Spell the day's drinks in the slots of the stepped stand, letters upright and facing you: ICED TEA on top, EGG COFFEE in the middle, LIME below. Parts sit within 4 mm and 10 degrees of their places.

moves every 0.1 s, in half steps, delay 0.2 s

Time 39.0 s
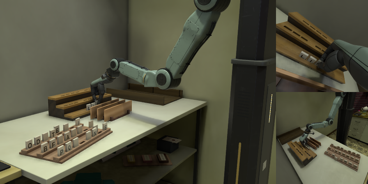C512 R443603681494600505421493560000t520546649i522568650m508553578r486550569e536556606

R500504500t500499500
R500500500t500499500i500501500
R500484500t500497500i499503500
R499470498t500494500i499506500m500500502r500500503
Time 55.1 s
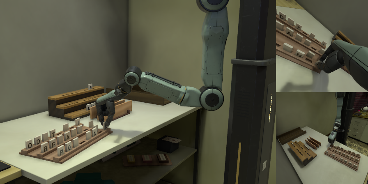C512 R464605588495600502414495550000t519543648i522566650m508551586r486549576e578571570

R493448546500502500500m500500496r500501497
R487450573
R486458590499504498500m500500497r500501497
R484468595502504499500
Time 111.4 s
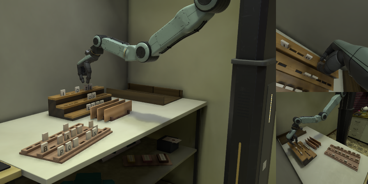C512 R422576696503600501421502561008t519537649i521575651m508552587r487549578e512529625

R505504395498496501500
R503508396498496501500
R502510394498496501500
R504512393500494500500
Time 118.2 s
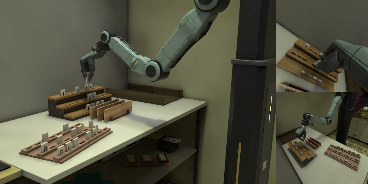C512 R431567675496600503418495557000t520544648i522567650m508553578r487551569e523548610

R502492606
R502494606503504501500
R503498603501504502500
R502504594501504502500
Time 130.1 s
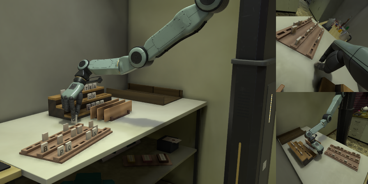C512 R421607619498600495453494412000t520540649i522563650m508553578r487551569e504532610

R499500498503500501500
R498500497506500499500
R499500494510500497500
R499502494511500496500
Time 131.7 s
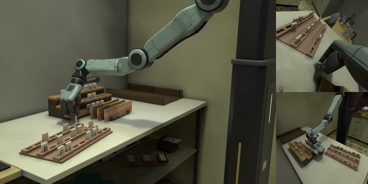C512 R420609618502600505453505412001t519537649i522562650m508553578r487551569e504534606

R510470501497500502500t500497499i499509499m500500507r500498508
R517468501490504503500t501501499i500503499
R513480502492524502500t500503500m500500503r500499504
R505494501497546499500t500504500m500500503
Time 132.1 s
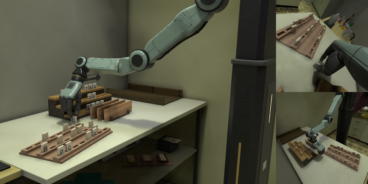C512 R421604618501600504453504412013t519532649i521576651m508552584r487549575e506536606

R502500499500562500500
R499500498500572500500t500503500m499500503r500500501
R500502500500576500500
R500500500500572500500
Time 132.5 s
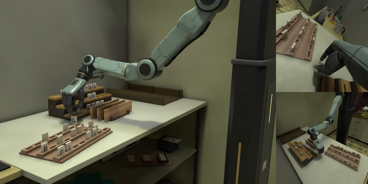C512 R423602618500600500428500430009t519536649i521575650m508553588r487548579e516547602

R499500498501568502500
R500502500501566502500
R502502499500564500500
R500500500502564499500
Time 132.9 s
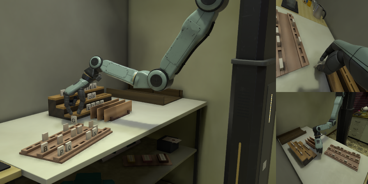C512 R423601618500600499402500479007t519538649i521575650m508552590r487548580e527557593

R497500499503562501500
R499502498503562501500
R499500498502562499500
R499502498502562499500
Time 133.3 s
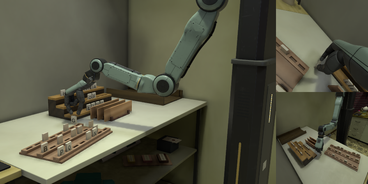C512 R423602618500600499404500527007t519538649i521575650m507552590r487548580e532561586

R500502500502564499500
R500502500502566499500
R499500498502566499500
R499500498501568497500
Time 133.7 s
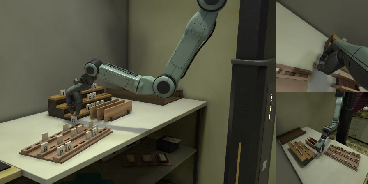C512 R423602618499600499427500569007t519538649i521575650m507552590r487548580e530560581

R500500500499572498500
R499500498499574498500
R499500498501574497500
R499498498501574497500
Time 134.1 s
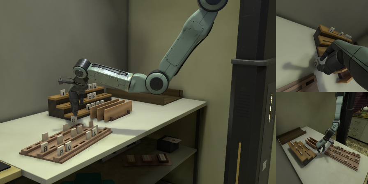C512 R423602618499600499472500596007t519538649i521575650m507552590r487548580e521555578

R500498500501568497500
R500500500499558498500
R500500500499538498500
R500498500499516498500
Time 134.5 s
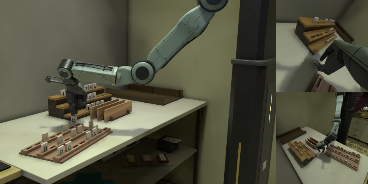C512 R423602618499600500527500596007t519538649i521575650m507552590r487548580e505543578

hold
hold
R496510505505500497500
R491522508510502494500t500501500i500498500
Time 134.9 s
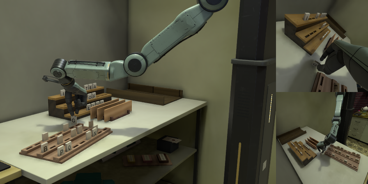C512 R423602618500600500543500590007t519538649i521575650m507552590r487548580e499537579

R491528505t500504500i500495500
R495524503
R498516501t500504500i501495500
R500508500t500504500i501495500
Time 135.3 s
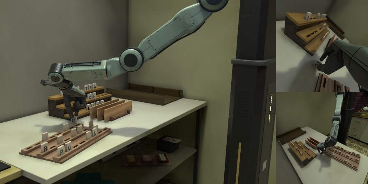C512 R421606619503600504544495590005t520539649i521573650m507552590r487548580e494531579

R500504500t500504500i501495500
R500504500t500504500i500494500
Rt500502499i500497499m500500499
R500498500t501505498i501493497m501500496r500500497
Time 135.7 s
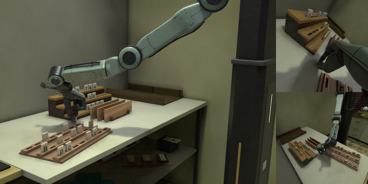C512 R421608620502600504544495590000t520543649i522568651m507552590r487548580e493530579

R499488503500498500500t501506498r500500496
R499478505500496500500t501509498i502492498m500500496
R497474514500488500500i501492498m500500496r500500496
R494474522500480500500t500507498m500500496
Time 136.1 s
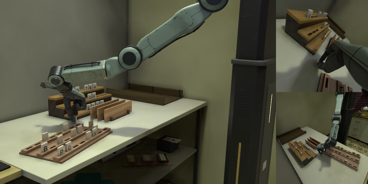C512 R421607620502600504543495590000t520544648i522566650m508553586r487548577e493531579

R491474528500474500500m500500496r500500497
R491476531500468500500t501507498m500500496r500501497
R492478533501464502500
R492478533501464502500
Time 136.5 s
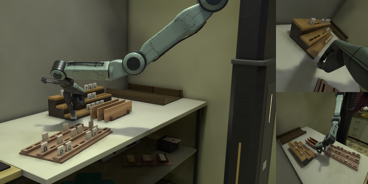C512 R420602624502600504530495595000t519544649i522567651m508553582r487548573e498536580

R490480534503464501500m500501498r500501498
R490482534500464500500
R492484533500464500500
R491484536501464502500
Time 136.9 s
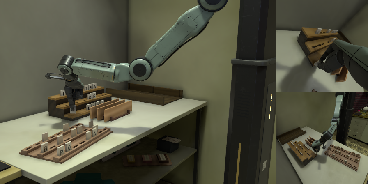C512 R417597632500600505503495600000t519544649i522567651m508553579r487550571e505543583

R490484534501464502500
R490484534501464502500
R492486533500464500500
R492488533500464500500
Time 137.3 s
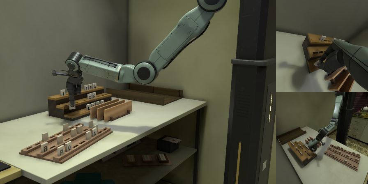C512 R415593639499600505475495597000t519544649i522567651m508554578r487550569e510547587

R490488534499464503500
R490488534499464503500
R490490534501464502500
R490492534500464500500
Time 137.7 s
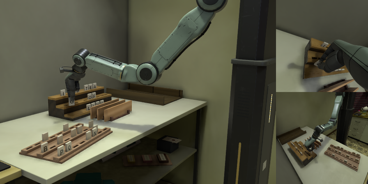C512 R413590646498600504449495586000t519544649i522567651m508554578r487550569e514548592

R492496533500468500500
R492498530501472502500
R494506522499480503500
R495508515498488501500
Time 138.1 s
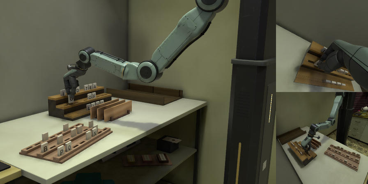C512 R410588654497600504428495570000t519544649i522567651m508554578r487550569e514547598

R497506507500494500500
hold
R502502499
hold
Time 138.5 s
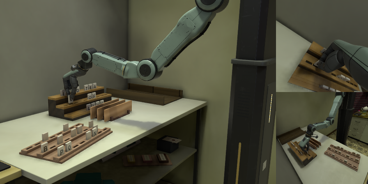C512 R409590658496600503421494561000t519544649i522567651m508554578r487550569e514545602

hold
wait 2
R499500498
hold
hold
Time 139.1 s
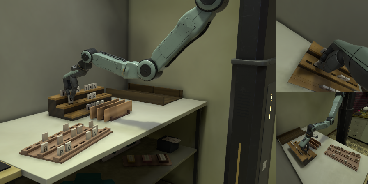C512 R409590657495600504421494561000t519544649i522567651m508554578r487550569e514546601

hold
R500504500499500498500
R500508500500502496500
R500512500
R500514500
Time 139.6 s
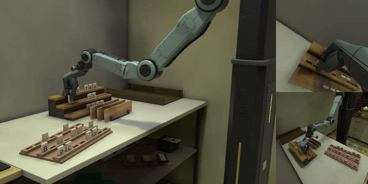C512 R409590657496600503421495561000t519544649i522567651m508554578r487550569e514545601

hold
R500502500
hold
hold
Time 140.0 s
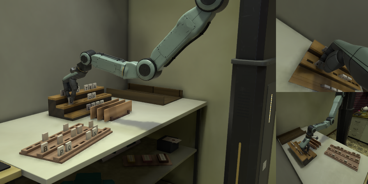C512 R409593657498600503422496562000t519544649i522567651m508554578r487550569e514545601

R500504500t502505499i501494498r500501500
R500508500t500502500i500498500r500501500
R500508500t500499500i500501500r500499500
R500506500r500499500
R500504500i500501499
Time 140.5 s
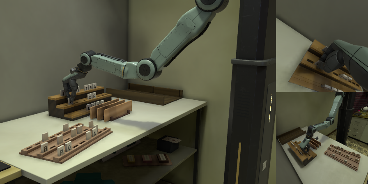C512 R409594657498600503422496562000t519544649i522567651m508554578r487551569e514545601

R502500499t500499500
R502484499t500497500i499503500
R502470499t500493500i499508500m500500502r500499503
R503464489t500494500i499507500m500501505r500499506
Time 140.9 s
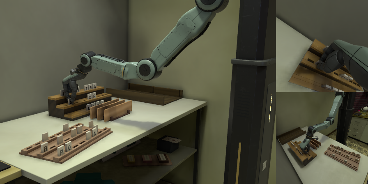C512 R409595657497600503422496562000t519542649i522568650m508554577r487550569e514545601

R511468475500498500500t500497500m500499508r500499507
R522478447500496500500t501500500i500501500m500500505r500500506
R531486423500496500500r500500504
R537492410500496500500m500500503r500500503
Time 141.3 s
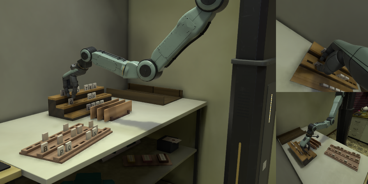C512 R410588655497600504421495562009t519536649i521575650m508554582r487549575e515546600

R540496402499494498500t500501500m500500503
R541502401499494498500
R541506401499494498500m500500502
R541508401497494499500
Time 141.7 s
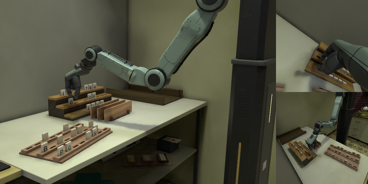C512 R418585636496600504419495559008t520537649i521575650m508553587r487549579e524555590

R540508399497494499500
R540510399499494498500m500499501
R541510401499494498500
R541512401499492498500
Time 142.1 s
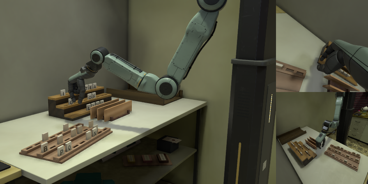C512 R427586614496600503417495555007t520538649i521575650m508553589r487549579e535563580

R540514399497492499500
R541518401497494499500
R541518401500494500500
R540520402500494500500
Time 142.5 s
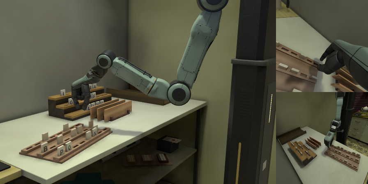C512 R436589592496600503414495551007t520538649i521575650m508552589r487549579e546567573

R539522405497494499500
R536526411497494499500
R533530422
R522528447499496498500
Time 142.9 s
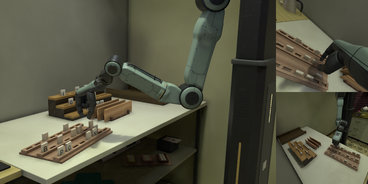C512 R445593571495600503412494547007t520538649i521575650m508552589r487549579e556569568

R512524470
R505514488
R501506497
hold
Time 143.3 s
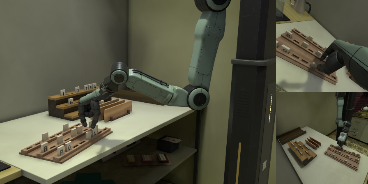C512 R451599558495600503411495545007t520538649i521575650m508552589r487549579e561570567

hold
R498510497
R496522493t500502500i500497500
R498526492t500506500i501494500
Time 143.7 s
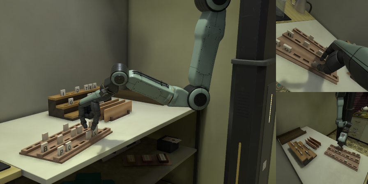C512 R451600558496600502411495545007t520538649i521575650m508552589r487549579e562570567

R499526494
R499518498t500505500i501494500
R500510500t500505500i501494500
R500504500t500505500i501494500
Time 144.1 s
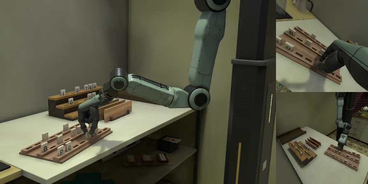C512 R450605556496600502411495545000t520542649i522570651m508552589r487549579e562570567

Rt500503499i500496499
Rt501506497i501493497m500500497r500500497
R500498500m500499496r500500496
R500488500t501510497i501491497
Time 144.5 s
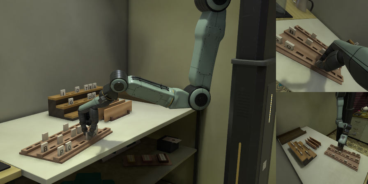C512 R450606556496600502411495545000t520544650i522568651m508552589r487549579e562570567

R498474501500498500500m500500496r500500497
R497456507500496500500t501509498m500500496r500500497
R494446513500494500500
R487448529500484500500m500500496r500500497
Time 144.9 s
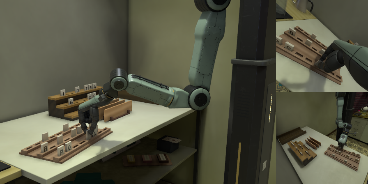C512 R450604556496600502410495544000t519545649i522567651m508552585r487549575e562570567

R481458542500474500500
R476470549498466501500m500501497r500501497
R475482552500464500500
R478490553500464500500
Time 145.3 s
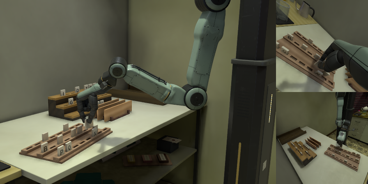C512 R447593562495600502406495533000t519545649i522567651m508552580r487549572e559569568

R477496551501464502500m500501499r500501499
R477500551501464502500
R477502551500462500500
R477502551500462500500
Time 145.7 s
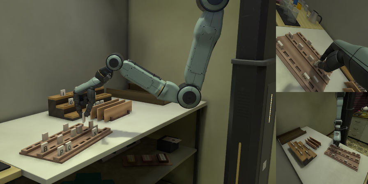C512 R442590573495600500400495506000t519545649i522567651m508553579r487550570e554569572

R477506551500464500500
R477508551500464500500
R477510551500464500500
R477512551500464500500
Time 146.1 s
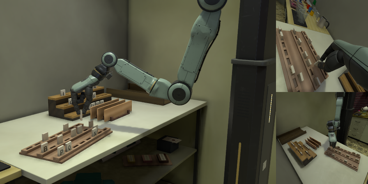C512 R437591585495600499403495477000t519545649i522567651m508554578r487550569e545566578

R477512551500464500500
R477512551500462500500
R477516551500462500500
R477518551499464503500
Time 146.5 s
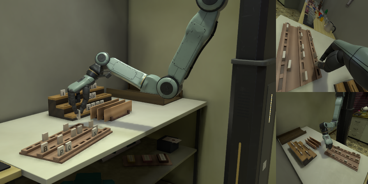C512 R431594596496600497413495451000t519545649i522567651m508554578r487550569e534561586

R477520551501464502500
R478520546500468500500
R480520540500472500500
R483520538502474499500
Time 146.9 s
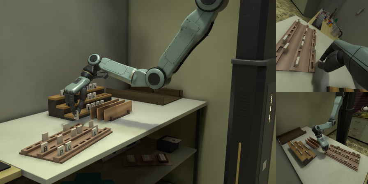C512 R426598607496600496431494428000t519545649i522567651m508554578r487550569e522553597

R485520534500478500500
R485522530501482502500
R490524522501486502500
R495522515502492499500
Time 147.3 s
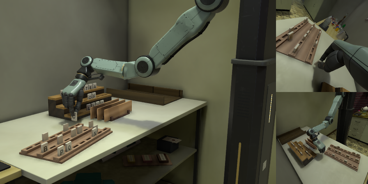C512 R422602615498600495447494416000t519545649i522567651m508554578r487550569e511540606

R498514508
hold
hold
hold
